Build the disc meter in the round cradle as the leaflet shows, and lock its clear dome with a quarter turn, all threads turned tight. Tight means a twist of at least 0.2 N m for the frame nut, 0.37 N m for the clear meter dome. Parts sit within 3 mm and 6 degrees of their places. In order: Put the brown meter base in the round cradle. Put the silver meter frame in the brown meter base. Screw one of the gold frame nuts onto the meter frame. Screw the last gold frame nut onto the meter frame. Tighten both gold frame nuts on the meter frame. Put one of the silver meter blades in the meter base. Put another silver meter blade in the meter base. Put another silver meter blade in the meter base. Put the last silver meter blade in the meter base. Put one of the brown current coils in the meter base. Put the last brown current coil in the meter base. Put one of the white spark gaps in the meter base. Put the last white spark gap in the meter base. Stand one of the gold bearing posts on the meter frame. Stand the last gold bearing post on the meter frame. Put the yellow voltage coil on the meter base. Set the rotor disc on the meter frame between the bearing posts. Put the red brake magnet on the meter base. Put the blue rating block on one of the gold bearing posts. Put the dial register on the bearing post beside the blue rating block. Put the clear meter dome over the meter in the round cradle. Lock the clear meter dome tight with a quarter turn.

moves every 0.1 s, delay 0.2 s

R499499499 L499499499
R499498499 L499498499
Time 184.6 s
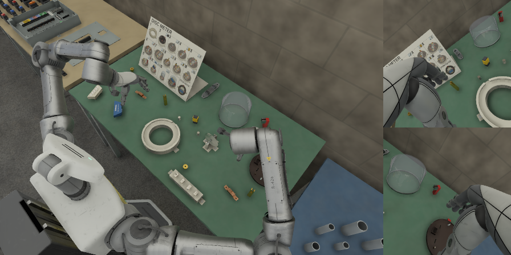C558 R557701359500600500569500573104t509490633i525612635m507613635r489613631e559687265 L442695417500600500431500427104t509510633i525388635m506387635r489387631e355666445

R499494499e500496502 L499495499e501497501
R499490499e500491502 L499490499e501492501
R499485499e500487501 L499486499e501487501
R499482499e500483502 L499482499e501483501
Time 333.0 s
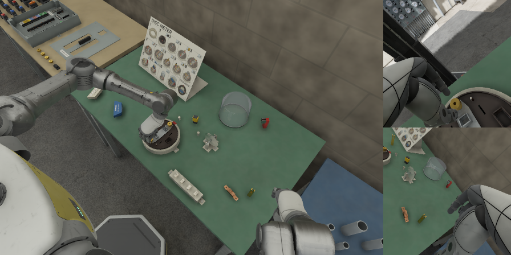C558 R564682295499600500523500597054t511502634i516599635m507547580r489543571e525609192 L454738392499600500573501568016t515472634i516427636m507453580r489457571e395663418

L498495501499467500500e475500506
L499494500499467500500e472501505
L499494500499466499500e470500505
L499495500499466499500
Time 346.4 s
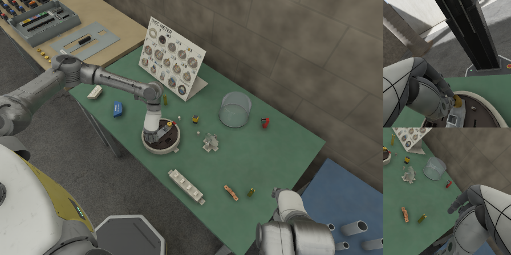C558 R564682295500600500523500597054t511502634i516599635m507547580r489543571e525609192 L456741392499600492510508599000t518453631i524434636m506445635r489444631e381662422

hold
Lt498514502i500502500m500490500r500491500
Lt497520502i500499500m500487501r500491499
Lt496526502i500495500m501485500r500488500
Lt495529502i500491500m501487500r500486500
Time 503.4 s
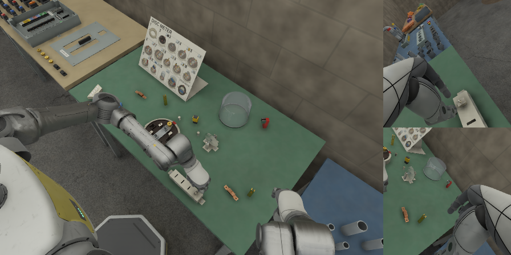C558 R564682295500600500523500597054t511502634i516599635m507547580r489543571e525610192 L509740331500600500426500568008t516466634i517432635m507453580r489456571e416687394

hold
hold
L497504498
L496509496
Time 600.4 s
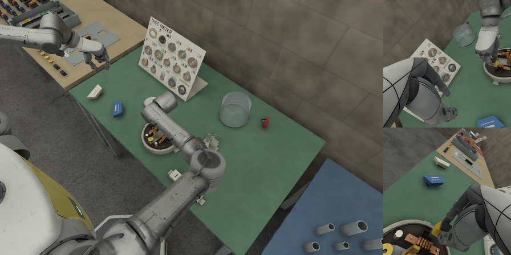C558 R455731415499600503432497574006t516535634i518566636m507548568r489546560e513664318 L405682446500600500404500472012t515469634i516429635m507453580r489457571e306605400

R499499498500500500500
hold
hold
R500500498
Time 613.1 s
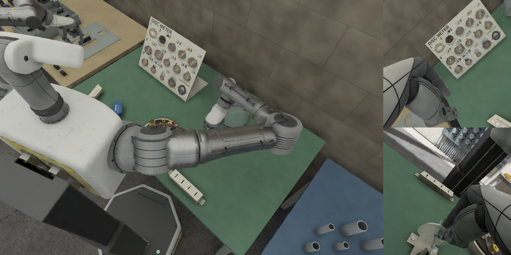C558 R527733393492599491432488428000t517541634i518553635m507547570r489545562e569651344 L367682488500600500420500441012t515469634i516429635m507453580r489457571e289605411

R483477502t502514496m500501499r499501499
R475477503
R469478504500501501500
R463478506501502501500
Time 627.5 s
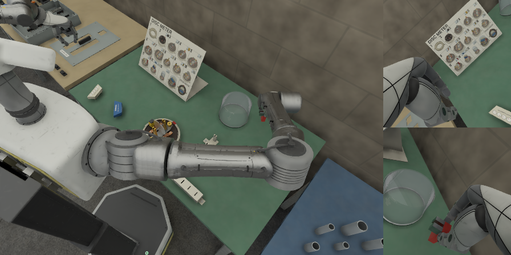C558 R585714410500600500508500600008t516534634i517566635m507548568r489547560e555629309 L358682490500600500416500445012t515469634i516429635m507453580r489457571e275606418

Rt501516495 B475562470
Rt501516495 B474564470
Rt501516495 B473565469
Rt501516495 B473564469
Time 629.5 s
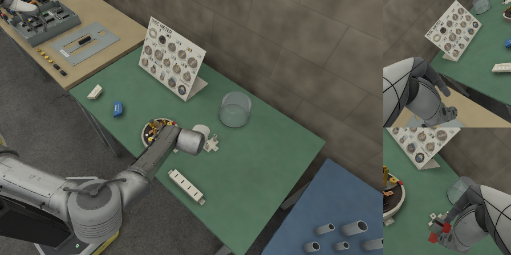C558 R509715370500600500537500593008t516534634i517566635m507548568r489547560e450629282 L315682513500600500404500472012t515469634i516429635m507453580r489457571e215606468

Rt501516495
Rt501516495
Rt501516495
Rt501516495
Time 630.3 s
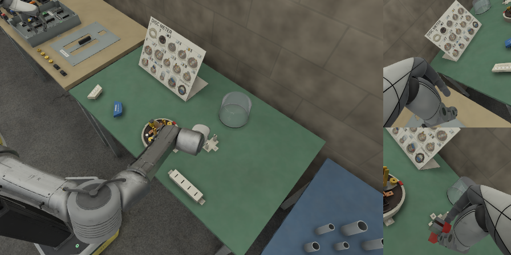C558 R508715371500600500538500593008t516534634i517566635m507548568r489547560e450629282 L314682513500600500404500472012t515469634i516429635m507453580r489457571e215606468

R461505524501514500500t500516495
R462505524501514500500t500516495
R465506522501514500500t500516495
R470507519501513500500t500516495
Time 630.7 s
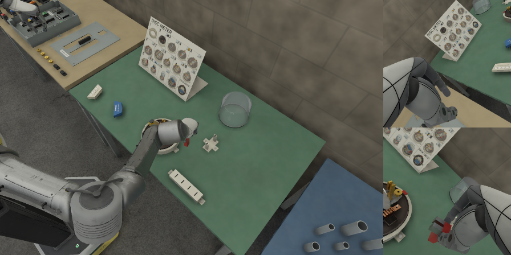C558 R495716380500600499551501586008t516534634i517566635m507548568r489547560e450633282 L314682513500600500404500472012t515469634i516429635m507453580r489457571e215606468

R475508516501510501500t500516495
R480509512501508501500t500516495
R485511508500506500500t500516495
R491515504t500516495
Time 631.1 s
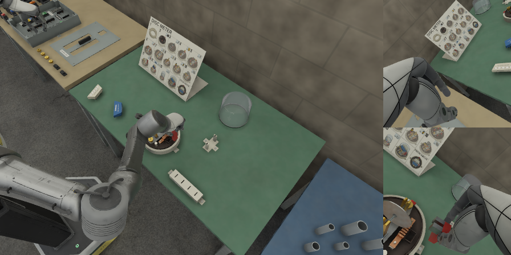C558 R482720389500600500566500575008t516534634i517566635m507548568r489547560e451643285 L314682513500600500404500472012t515469634i516429635m507453580r489457571e215606468

R496518501t500516495
R499518499t500516495
R499513499t500516495
Rt500516495
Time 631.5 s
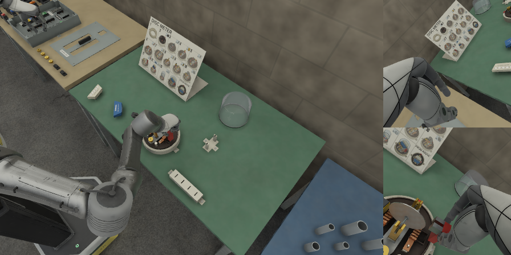C558 R478727392500600500570500571008t516534634i517566635m507548568r489547560e451649288 L314682513500600500404500472012t515469634i516429635m507453580r489457571e215606468

R499499499t500516495
Rt500516495
Rt500516495
Rt500516495
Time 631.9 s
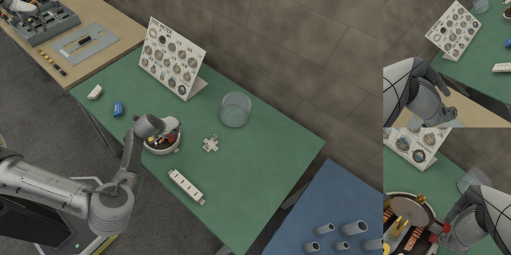C558 R478730392500600500570500571008t516534634i517566635m507548568r489547560e451652288 L314682513500600500404500472012t515469634i516429635m507453580r489457571e215606468

Rt500516495
R500499498t500516495
Rt500516495
Rt500516495
Rt500516495
Rt500516495
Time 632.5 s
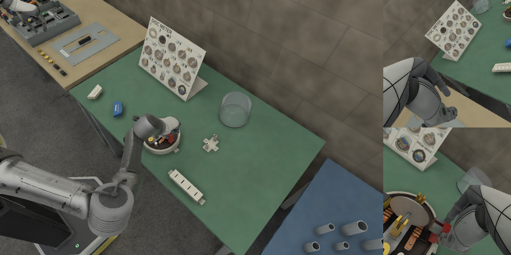C558 R478730391500600500570500571008t516534634i517566635m507548568r489547560e451652288 L314682513500600500404500472012t515469634i516429635m507453580r489457571e215606468

Rt500516495
R498498501t500516495
R496498502t500516495
R495498503t500516495
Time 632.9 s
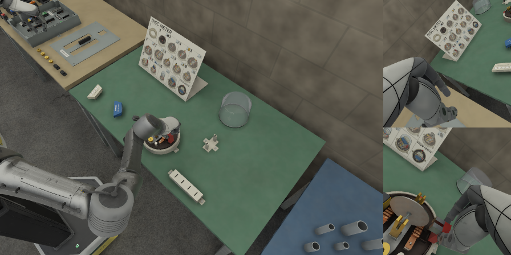C558 R478730391500600500570500571008t516534634i517566635m507548568r489547560e451652288 L314682513500600500404500472012t515469634i516429635m507453580r489457571e215606468

R495499503501500501500t500516495
R495499503t500516495e502500507
R495499503t500516495
R496499502t500516495
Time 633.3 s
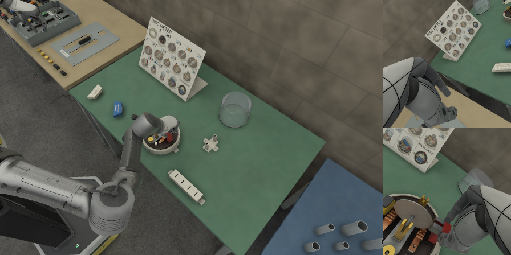C558 R476730393499600501570500571008t516534634i517566635m507548568r489547560e451653289 L314682513500600500404500472012t515469634i516429635m507453580r489457571e215606468

R498501501t500516495
R499503499t500516495
R499504499t500516495
R500504499t500516495
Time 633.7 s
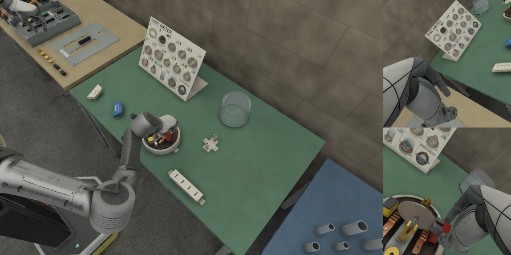C558 R475731394499600501570500571008t516534634i517566635m507548568r489547560e451653290 L314682513500600500404500472012t515469634i516429635m507453580r489457571e215606468

R500504499t500516495
R499504499t500517495
R499504499t500517495
R499502499t500517495
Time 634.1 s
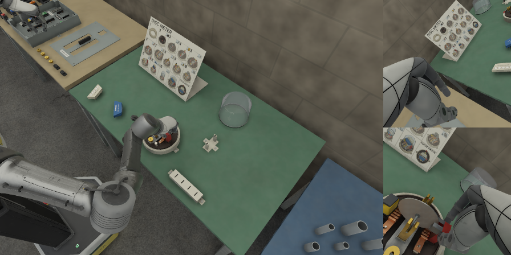C558 R475734394499600501570500571008t516534634i517566635m507548568r489547560e451655290 L314682513500600500404500472012t515469634i516429635m507453580r489457571e215606468

Rt500516495
Rt500516495
R500500499t500516495
Rt500516495
R500501499t500509498i501492498
Rt500501500i500499500
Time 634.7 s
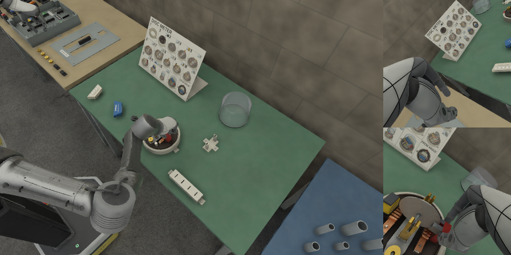C558 R475735394499600501570500571008t516534634i517567635m507548568r489547560e451655291 L314682513500600500404500472012t515469634i516429635m507453580r489457571e215606468

Rt500499500i500501500
hold
Rt500499500i500501500
Ri500501500
Rt500498500i500503500
Ri500502500
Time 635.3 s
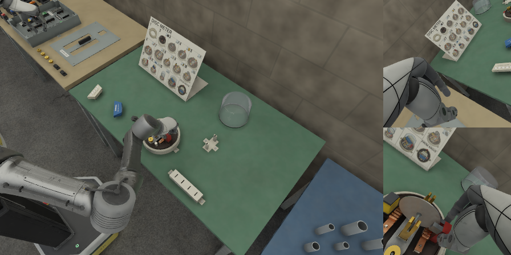C558 R475735394499600501570500571011t515531634i517568635m507548568r489547560e451656291 L314682513500600500404500472012t515469634i516429635m507453580r489457571e215606468

R499499499
Ri500501500m500499505r500498505
R499494499t500497500i500503500m499499506r500497507
R499485499t499494500i500507500m499500506r500497507
R499477500500499500500t499491500i500509500m500500503r500499506
R496474501500496500500t499492500i500508500m500500502
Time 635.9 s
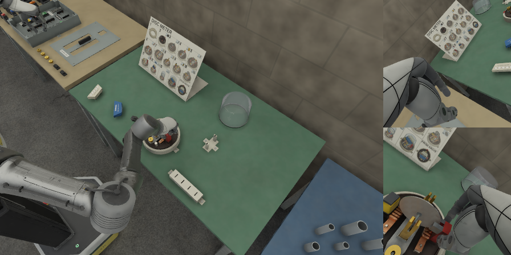C558 R475734394499600501570500571014t515529634i517572635m507547572r489545564e451655290 L314682513500600500404500472012t515469634i516429635m507453580r489457571e215606468

R493475504500493500500m500499506r500500503
R489479507500488500500
R485483510500484500500m500500504
R481487513500480500500
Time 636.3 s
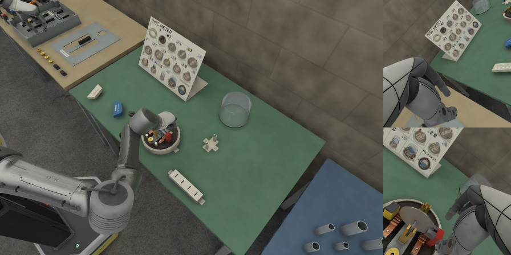C558 R474724395499600501566500575028t514520634i517581635m507547576r489544570e452649289 L314682513500600500404500472012t515469634i516429635m507453580r489457571e215606468

R476491516500476500500e505486512
R472494519500473500500
R469498521500471500500
R466502523500468501500
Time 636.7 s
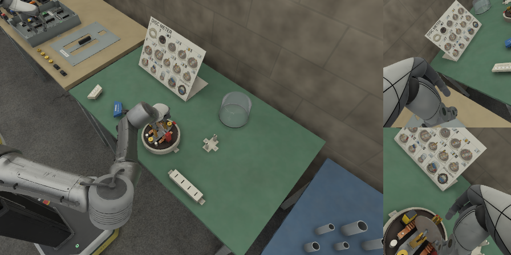C558 R466719401499600500541500591029t513519634i517582635m507547580r489543571e453643292 L314682513500600500404500472012t515469634i516429635m507453580r489457571e215606468

R465505525500467501500
R464507525500467500500
R464508524500467500500
R465508524500466500500
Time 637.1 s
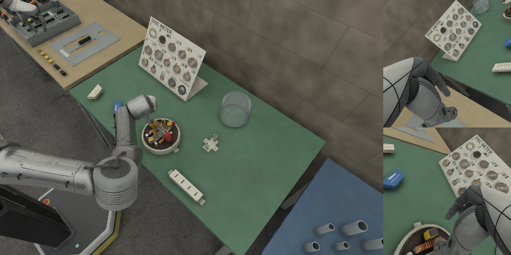C558 R452720411499600500496500600029t513519634i517582635m507547580r489543571e456639303 L314682513500600500404500472012t515469634i516429635m507453580r489457571e215606468

R465508524500466500500
R465509524500466500500
R464510524500466500500
R464510523500466501500
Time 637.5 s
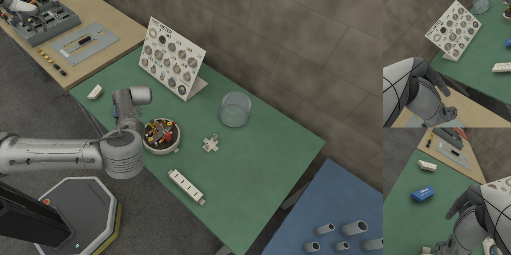C558 R437724422500600499448501586029t513519634i517582635m507547580r489543571e457637322 L314682513500600500404500472012t515469634i516429635m507453580r489457571e215606468

R465511523500466501500
R466513523501466500500e482521553
R468515522501467500500
R470516521500468500500
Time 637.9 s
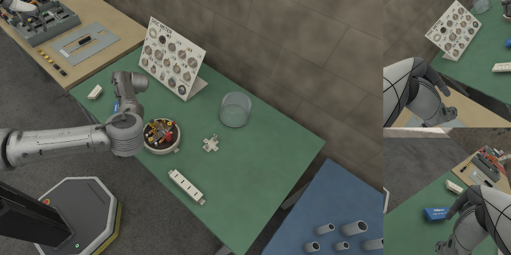C558 R421729433499600499413500550029t513519634i517582635m507547580r489543571e453647342 L314682513500600500404500472012t515469634i516429635m507453580r489457571e214606468

R473519517500472500500
R479520513501479499500
R486520508501487499500
R492517504500493500500
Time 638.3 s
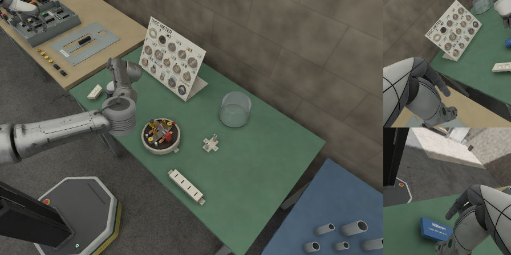C558 R408736443499600499400499505029t513519634i517582635m507547580r489543571e443656364 L314682513500600500404500472012t515469634i516429635m507453580r489457571e214606468

R497512501
R499505500
hold
R500499498
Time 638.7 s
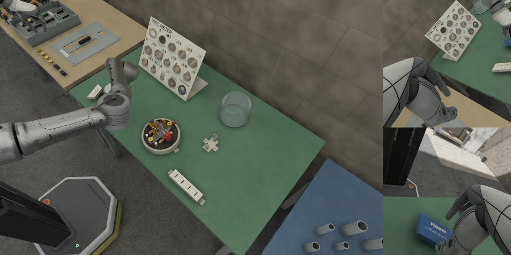C558 R404744445499600499400499492029t513519634i517582635m507547580r489543571e436662371 L314682513500600500404500472012t515469634i516429635m507453580r489457571e214606468

hold
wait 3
R501499498e498497503
hold
hold
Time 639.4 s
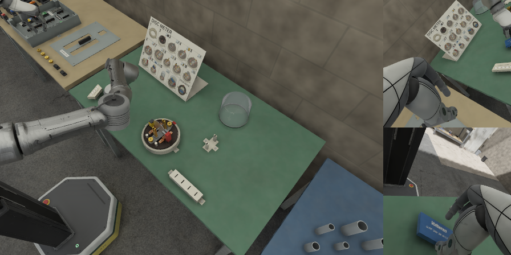C558 R404744445499600500400499492029t513519634i517582635m507547580r489543571e436662371 L314682513500600500404500472012t515469634i516429635m507453580r489457571e214606468

hold
R499505496
R500511494
R500514494501499499500
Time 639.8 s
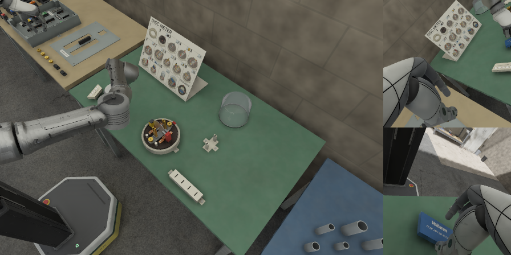C558 R404744445499600500400499492029t513519634i517582635m507547580r489543571e436661371 L314682513500600500404500472012t515469634i516429635m507453580r489457571e215606468

R500512496t500502500i499499500
R500507498500500500500t501505500i500496500
R500502499
Rt501504500i500495500
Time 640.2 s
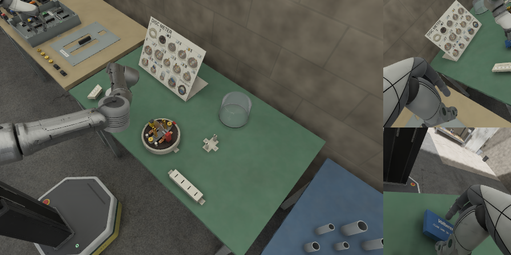C558 R404750444500600500400500491029t513520634i516582635m507547580r489543571e436664370 L314682513500600500404500472012t515469634i516429635m507453580r489457571e215606468

R500500498t501504500i500496500
Rt500499500i500499500
R500501498t500504499i500496499m500500499r500500499
R500500499t501510498i501490498m500500497r500500497
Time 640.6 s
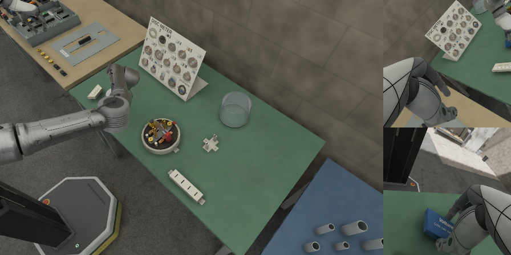C558 R404751444500600500400500491022t514524634i516578635m507547580r489543571e435665371 L314682513500600500404500472012t515469634i516429635m507453580r489457571e215606468

R500497499t501515497i501487497m500500496
R500491499t501514497r500500497
R500487498t501514497i502486497m500500497r500500497
R500490498t501514497m500500497r500500497
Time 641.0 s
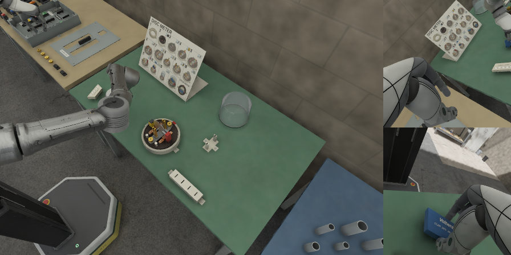C558 R404750444500600500400500491020t514525634i516576635m507547577r489544569e435665371 L314682513500600500404500472012t515469634i516429635m507453580r489457571e215606468

Rt501513497m500500497r500500497
Rt500514497m500500497r500501497
R499499499t500514497m500500497r500501497
Rt500514497m500500497r500501497
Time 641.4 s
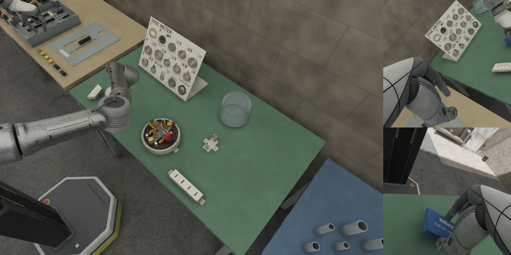C558 R405747444500600500400500491020t514525634i517576635m507547573r489544565e436663370 L314682513500600500404500472012t515469634i516429635m507453580r489457571e214606468

Rt500514497m500500497
R501494497500501500500t500514497m500501497r500501498
R503486496500504500500t501514497
R507480493500510500500t501514497m500501499r500502499e514485486
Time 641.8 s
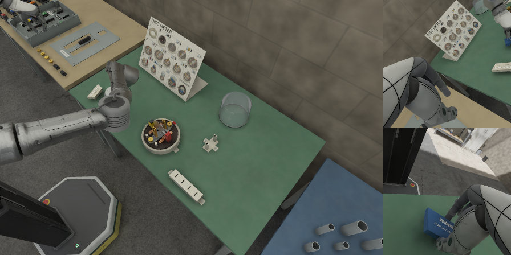C558 R404747444500600500400500492020t514525634i517576635m507547569r489545561e436663370 L314682513500600500404500472012t515469634i516429635m507453580r489457571e215606468

R512478489501518500500t501514497e521482475
R516478484501525500500t501514497e525482464
R520478481500530500500t501514497e525480457
R523479480500533500500t501514497e523478454
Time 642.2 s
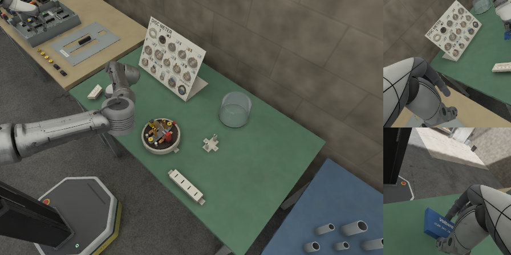C558 R408739441500600500401500511021t514525634i517576635m507548568r489547560e443657363 L314682513500600500404500472012t515469634i516429635m507453580r489457571e215606468

R524482479501534500500t501514497e519478456
R524484478501534501500t501514497e515478457
R525485478500534501500t501514497
R526486477500534500500t501514497
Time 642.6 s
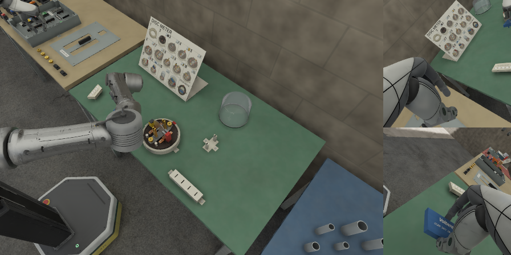C558 R418731433501600500418501557021t514525634i517576635m507548568r489547560e453647344 L314682513500600500404500472012t515469634i516429635m507453580r489457571e214606468

R525487477500534500500t501514497
R524487477501534500500t501514497
R525489477501535500500t501514497
R526489477500535500500t501514497
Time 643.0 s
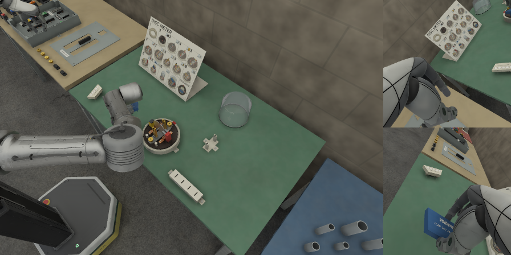C558 R429725424501600499456501590021t514525634i517576635m507548568r489547560e457639325 L314682513500600500404500472012t515469634i516429635m507453580r489457571e215605468

R527489477500534500500t501514497
R527489477500534499500t501514497
R527490477500535499500t501514497
R527491478500535499500t501514497
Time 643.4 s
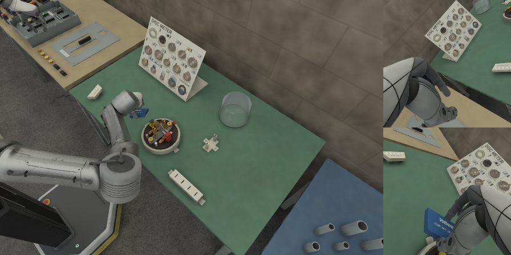C558 R440720414500600500505500600021t514525634i517576635m507548568r489547560e456645307 L314682513500600500404500472012t515469634i516429635m507453580r489457571e215605468

R527492478500534499500t501514497
R526494478499531499500t501514497
R525497479499527500500t501514497
R521501482499519500500t501514497
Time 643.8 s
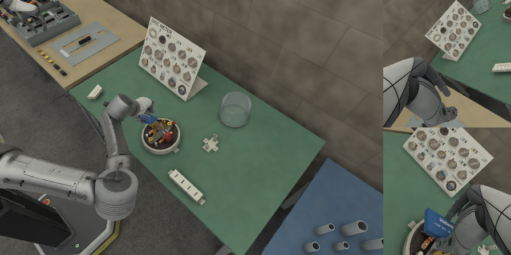C558 R452716405501600500553500585021t514525634i517576635m507548568r489547560e454649297 L314682513500600500404500472012t515469634i516429635m507453580r489457571e215605468

R514506487499510499500t501514497e500500498
R507507492499504499500t501514497
Rt501514497
R501499499t501514497
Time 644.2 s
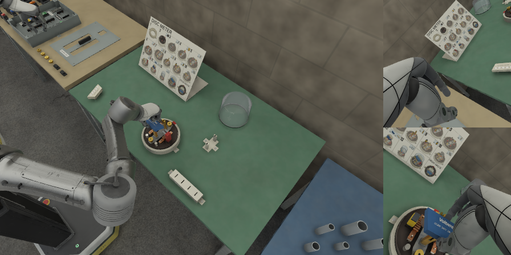C558 R459718398501600499571500570021t514525634i517576635m507548568r489547560e453649294 L314682513500600500404500472012t515469634i516429635m507453580r489457571e215606468

Rt501514497
Rt501514497
Rt501514497
Rt501514497
Rt501514497
R499500500t501514497
Rt501514497
Rt501514497
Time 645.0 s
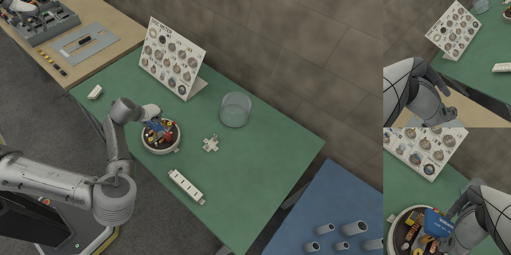C558 R460718398501600498572501570021t514525634i517576635m507548568r489547560e453649294 L314682513500600500404500472012t515469634i516429635m507453580r489457571e215606468

Rt501514497
Rt501514497
R499500499501500500500t501514497
R498502499501501500500t501514497
R498504499t501514497
R499504499t501514497
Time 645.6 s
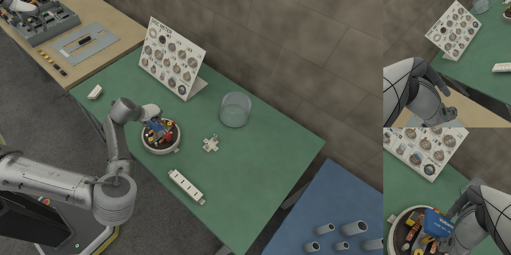C558 R460718399501600499572500570021t514525634i517576635m507548568r489547560e453650294 L314682513500600500404500472012t515469634i516429635m507453580r489457571e215606468

R499504499t501514497
R499504499t501514497
R499504498t501514497
R499504498t501514497
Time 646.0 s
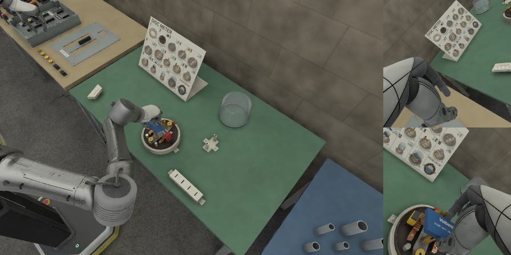C558 R459720399501600499572500569021t514525634i517576635m507548568r489547560e453651294 L314682513500600500404500472012t515469634i516429635m507453580r489457571e215606468

R500504499t501514497
R500503499t501514497
R500502499t501514497
Rt501514497
